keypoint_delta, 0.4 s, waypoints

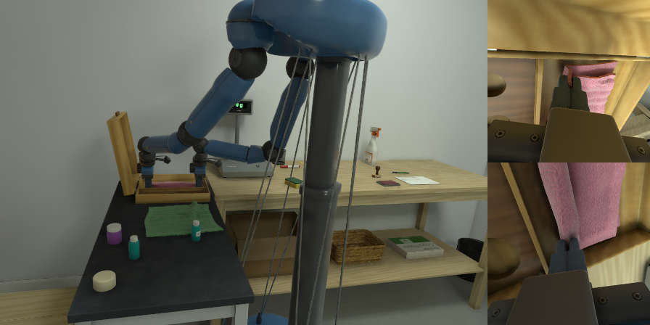R -191 513 1543, -8 93 36, -19 -37 91, 4. L -420 513 1494, -8 93 37, -19 -38 91, 5. Base. Camera 553, 1 25 97, 100 -5 0

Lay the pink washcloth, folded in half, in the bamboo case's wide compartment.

R500503500499499504501502496 L500504500501501496500498504 B500500500
